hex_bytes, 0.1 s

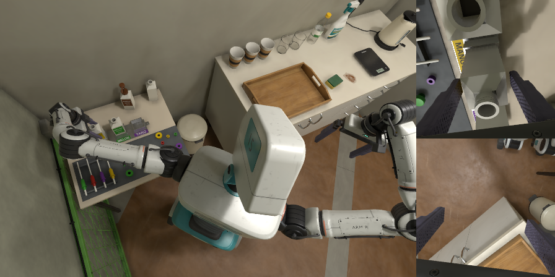R 561 709 293, 0 100 0, -91 0 41, 128. L -461 1122 492, 23 97 11, -42 0 91, 76. Base. Camera 1231, 11 91 39, 99 -12 0

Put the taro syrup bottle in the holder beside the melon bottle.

8008008008008008000008067FD73A80080080068D800800800
